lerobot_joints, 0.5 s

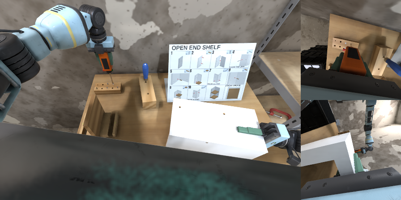R joints 83 68 -124 90 15 71 -53, 346 -277 161, 4 100 0, 0 0 100, 18. L joints 93 29 -86 50 85 -87 32, 612 308 197, 0 1 -100, 18 -98 -1, 42. Torso joints 510. Base. Head 9 53. Camera 95 11 626, 59 9 -80, 15 -99 0
{"right_j1.pos": 83.4, "right_j2.pos": 67.9, "right_j3.pos": -124.1, "right_j4.pos": 89.7, "right_j5.pos": 14.6, "right_j6.pos": 70.9, "right_j7.pos": -52.7, "right_grip.pos": 16, "left_j1.pos": 93.4, "left_j2.pos": 29.3, "left_j3.pos": -86.4, "left_j4.pos": 50.3, "left_j5.pos": 85.1, "left_j6.pos": -87.3, "left_j7.pos": 31.6, "left_grip.pos": 38, "t1.pos": 509.9, "forward.pos": 0.0, "left.pos": 0.0, "turn_left.pos": 0.0, "pan.pos": 8.5, "tilt.pos": 53.2}

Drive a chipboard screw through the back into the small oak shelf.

{"right_j1.pos": 82.6, "right_j2.pos": 67.7, "right_j3.pos": -124.0, "right_j4.pos": 89.3, "right_j5.pos": 14.9, "right_j6.pos": 71.8, "right_j7.pos": -53.7, "right_grip.pos": 0, "left_j1.pos": 94.9, "left_j2.pos": 29.7, "left_j3.pos": -85.8, "left_j4.pos": 51.2, "left_j5.pos": 85.3, "left_j6.pos": -89.5, "left_j7.pos": 32.0, "left_grip.pos": 29, "t1.pos": 509.7, "forward.pos": 0.0, "left.pos": -0.1, "turn_left.pos": 0.0, "pan.pos": 8.5, "tilt.pos": 53.2}
